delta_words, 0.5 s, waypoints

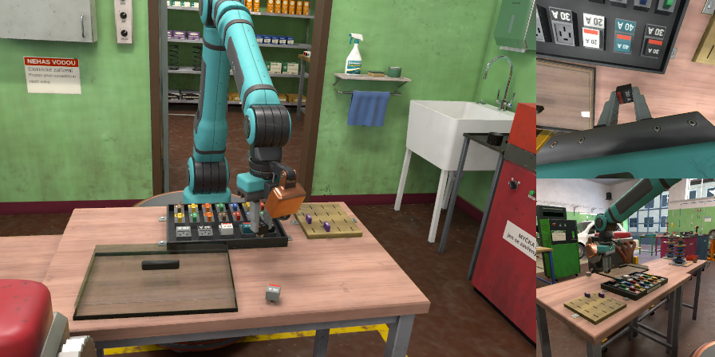R 15 453 892, 0 100 0, 84 0 54, 24. Camera 532, 2 36 93, 100 -7 0

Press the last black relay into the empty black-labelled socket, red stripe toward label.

R left 60 up 1 away 24 cw 54 close 24
